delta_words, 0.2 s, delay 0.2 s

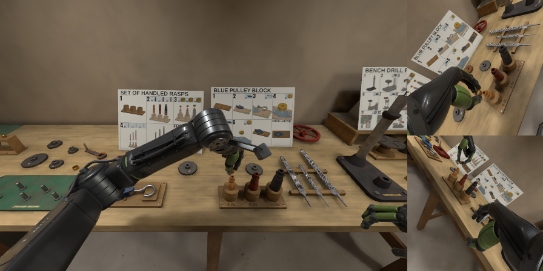R 414 402 168, -13 97 21, -50 -25 83, 48, tips 15 16 124, 24 78 125, 6 79 125, -10 41 65, -21 39 60. L 86 364 349, 0 100 0, -56 0 -83, 10, tips 15 -33 124, 24 -59 125, 7 -58 126, -10 -43 56, -22 -42 51. Base. Camera 518, 0 57 82, 100 0 0

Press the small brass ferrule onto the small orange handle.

R right 0 tipaway 0 open 1t500500500r500500500l501500500 L right 4 down 2 near 2 tipaway 0 close 10t501488497i499506498m499506497r500500500l500500500 B500500500
